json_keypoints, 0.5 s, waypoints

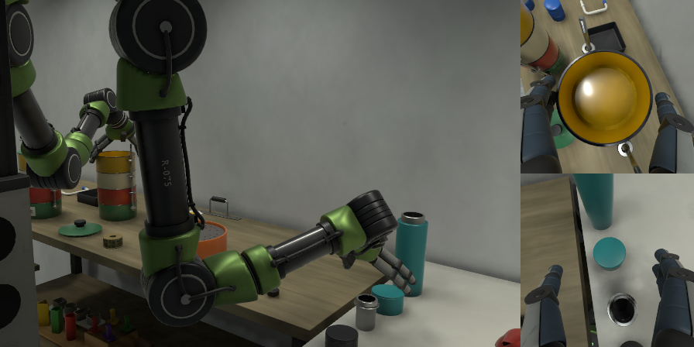R 542 -368 893, 66 -9 -74, -14 -99 0, 126, tips 0 -75 146, 12 74 147, -12 74 147. L 666 601 1005, 24 52 -82, 90 -43 0, 126, tips 0 79 143, 12 -78 145, -12 -78 144. Base. Camera -449 -790 1322, 79 58 -21, 59 -81 2
{"right": {"points": [462.0, -357.4, 982.0, 551.7, -296.0, 892.9, 531.8, -440.8, 893.0], "thumb": [0.0, -74.9, 145.6], "index": [11.5, 73.6, 146.7], "middle": [-11.5, 73.6, 146.7]}, "left": {"points": [636.8, 538.0, 1103.2, 732.2, 569.5, 1005.0, 600.1, 631.9, 1005.5], "thumb": [0.0, 79.1, 143.4], "index": [11.5, -77.7, 144.5], "middle": [-11.5, -78.3, 144.1]}, "base": [0.0, 0.0, 0.000]}

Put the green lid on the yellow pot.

{"right": {"points": [462.0, -357.3, 982.1, 551.6, -295.8, 893.1, 531.7, -440.6, 893.0]}, "left": {"points": [598.6, 500.2, 1160.0, 692.7, 515.8, 1056.9, 567.1, 590.4, 1057.0], "thumb": [0.0, 71.7, 145.3], "index": [11.5, -69.7, 146.5], "middle": [-11.5, -71.2, 146.1]}}
